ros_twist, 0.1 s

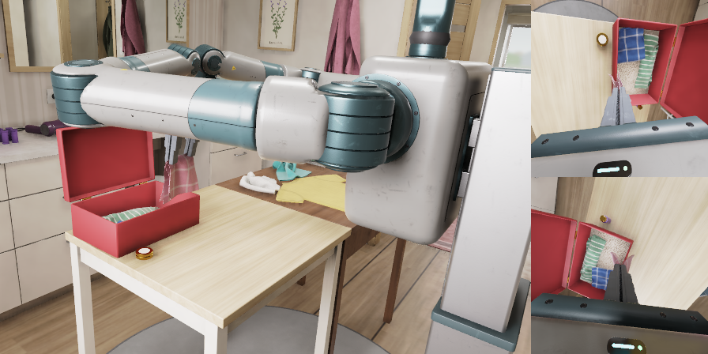R 674 -40 240, 18 6 -98, -96 -22 -19, 2. L 655 46 238, 22 -7 -97, 96 22 20, 3. Base. Camera -161 769 534, 55 -78 -30, -80 -59 7

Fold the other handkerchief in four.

right_twist: {linear: {x: 0.114, y: -0.007, z: -0.012}, angular: {x: 0.09, y: -0.15, z: -0.33}}
right_gripper: {position: 0.000}
left_twist: {linear: {x: 0.153, y: -0.002, z: -0.004}, angular: {x: 0.10, y: -0.17, z: -0.36}}
left_gripper: {position: 0.000}
cmd_vel: {linear: {x: 0.000, y: 0.000}, angular: {z: 0.00}}
